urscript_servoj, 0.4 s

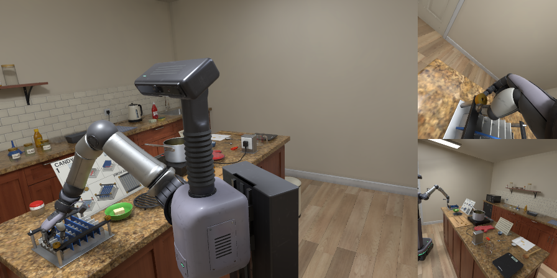R joints 144 24 -44 99 -108 43 64, 437 -438 94, 0 0 -100, 98 21 0, 10, tips 11 23 104, 13 53 105, 5 38 53, -8 36 47. Torso joints 826. Base. Camera 288 589 657, -40 -88 -26, -90 43 -8
servoj([2.5096, 0.4167, -0.7660, 1.7289, -1.8844, 0.7528, 1.1256])
rq_move(223)
set_thumb([0.011, 0.023, 0.104])
set_index([0.013, 0.053, 0.105])
set_middle([0.005, 0.038, 0.053])
set_ring([-0.008, 0.036, 0.047])
set_torso([0.826])
set_base([0.000, 0.000, 0.0000])

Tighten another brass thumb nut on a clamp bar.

servoj([2.5477, 0.2538, -0.6966, 1.9502, -1.3113, 0.2993, 1.2449])
rq_move(255)
set_thumb([0.016, 0.040, 0.099])
set_index([0.015, 0.037, 0.099])
set_ring([-0.008, 0.035, 0.048])
set_base([0.000, 0.000, 0.0004])
